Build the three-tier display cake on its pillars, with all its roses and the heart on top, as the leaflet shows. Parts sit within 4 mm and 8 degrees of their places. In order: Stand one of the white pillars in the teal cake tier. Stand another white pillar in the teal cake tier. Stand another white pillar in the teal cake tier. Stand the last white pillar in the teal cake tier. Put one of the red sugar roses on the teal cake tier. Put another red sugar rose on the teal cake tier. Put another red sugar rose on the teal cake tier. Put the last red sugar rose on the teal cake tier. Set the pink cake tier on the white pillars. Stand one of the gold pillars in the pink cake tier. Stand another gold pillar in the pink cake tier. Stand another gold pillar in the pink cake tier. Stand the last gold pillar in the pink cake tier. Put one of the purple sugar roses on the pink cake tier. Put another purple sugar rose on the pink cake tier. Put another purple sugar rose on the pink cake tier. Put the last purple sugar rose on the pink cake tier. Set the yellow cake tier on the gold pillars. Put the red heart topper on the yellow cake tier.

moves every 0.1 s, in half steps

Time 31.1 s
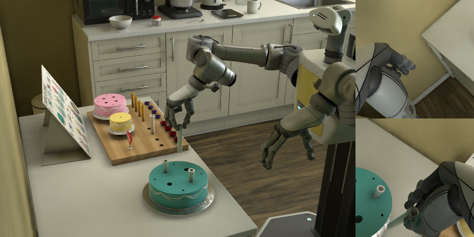C526 R501679594500600500402500479011t516535634i526560636m507564635r488547560e521641691 L568649492500600500597500523104t509510633i525388635m506387635r489387631e675621494

R531488425t500514496e506494420
R526494438t500514496e508492432
R518502458t500514496
R510504477t500514496
R507504493t500514496
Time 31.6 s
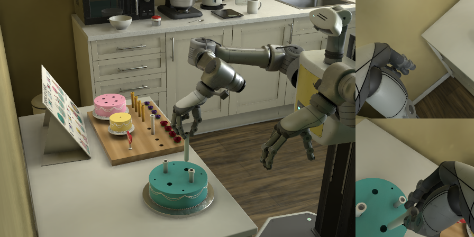C526 R506679581500600500402500479011t516535634i526560636m507564635r488547560e523640676 L568648492500600500597500523104t509510633i525388635m506387635r489387631e675622494

Rt500514496
Rt500514496
Rt500514496
R500500502t500514496
R500512500t500514496
R500526500t500514496
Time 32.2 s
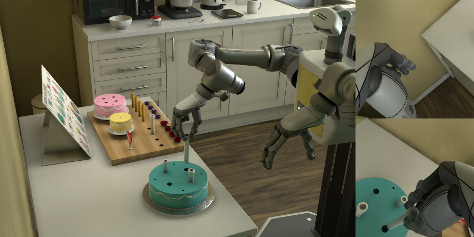C526 R506682581500600500402500479011t516535634i526560636m507564635r488547560e523641676 L568648492500600500597500523104t509510633i525388635m506387635r489387631e675622494

R502532500t500514496
R502530502t500514496
R502526502t500514495
R502524502t500514495
R500532502t500514496
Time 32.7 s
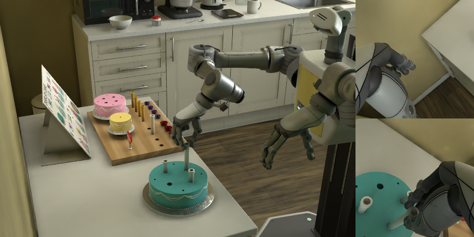C526 R506689580500600500402500479010t516535634i526560636m507564635r488547560e522646676 L568648492500600500597500523104t509510633i525388635m506387635r489387631e675622494

R500544502t500513496
R500550502t500513496
R502550504t500514496
R502540502t500514496e498522498
R502526502t500514496e498512496
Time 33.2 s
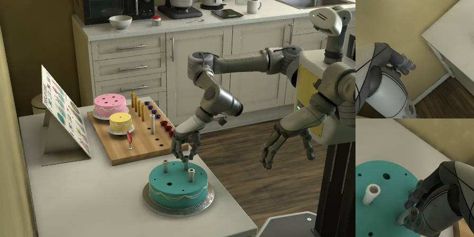C526 R505702580500600500402500479011t516535634i526560636m507564635r488547560e522654676 L568648493500600500597500523104t509510633i525388635m506387635r489387631e675622494

R502512502t500514496
Rt500514496
Rt500514496
Rt500514496
Rt500510497i498494498m500495498
Rt500504499i499498499m500498499
R502500502t500499500i500501500m500501500
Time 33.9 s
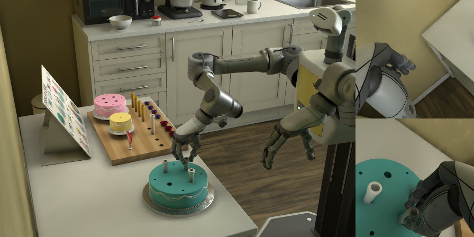C526 R505704580500600500402500479011t516535634i526561636m507564635r488547560e522655676 L568648492500600500597500523104t509510633i525388635m506387635r489387631e675622494

hold
Ri500501500m500501500
Rt500499500i500501500m500501500
Rt500497500i500503500m500503500
Rt499493500i500508500m500506500r500499503
R500496502t499492500i500512500m500509500r501497507
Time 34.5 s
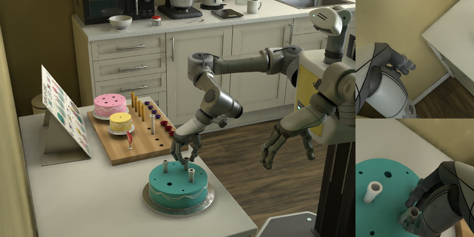C526 R505704580500600500402500479018t515532634i526564636m507568635r488547560e522655676 L568648492500600500597500523104t509510633i525388635m506387635r489387631e675622494

R502482502t499495500r501497507
R501464506t500499500m500503500r500498506
R496454518r500500504
R489454535r500500503
R478464564e494478560
